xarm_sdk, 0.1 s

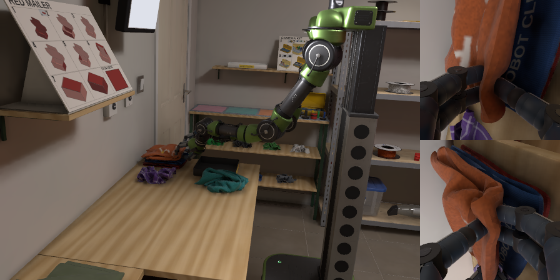R 718 -171 75, 74 32 -59, -59 -11 -80, 3, tips 0 -8 145, 12 13 145, -12 11 146. L 716 -52 74, 82 -26 -52, -56 -16 -81, 4, tips 0 10 143, 12 -11 146, -12 -11 145. Base. Camera 251 1793 678, 16 -95 -27, -98 -18 4
right.set_servo_cartesian([718.0, -170.6, 75.0, -126.3, 5.7, -71.2])
right.set_gripper_position(19)
right.move_thumb(0.0, -8.0, 144.8)
right.move_index(11.5, 13.0, 145.4)
right.move_middle(-11.5, 10.8, 146.1)
left.set_servo_cartesian([715.8, -51.8, 73.5, -122.6, -15.8, -97.7])
left.set_gripper_position(29)
left.move_thumb(0.0, 10.3, 142.7)
left.move_index(11.5, -11.3, 145.8)
left.move_middle(-11.5, -11.0, 145.1)
base.move(0.0, 0.0, 0.0)

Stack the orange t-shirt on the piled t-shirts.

right.set_servo_cartesian([711.6, -170.5, 73.4, -126.3, 5.5, -71.5])
right.set_gripper_position(1)
right.move_thumb(0.0, 12.2, 133.6)
right.move_index(11.5, -1.6, 139.5)
right.move_middle(-11.5, -6.8, 138.3)
left.set_servo_cartesian([710.5, -52.2, 72.7, -122.4, -16.3, -98.3])
left.set_gripper_position(0)
left.move_thumb(0.0, -4.6, 135.9)
left.move_index(11.5, 3.3, 139.5)
left.move_middle(-11.5, 2.9, 139.1)
base.move(0.1, 0.0, 0.0)
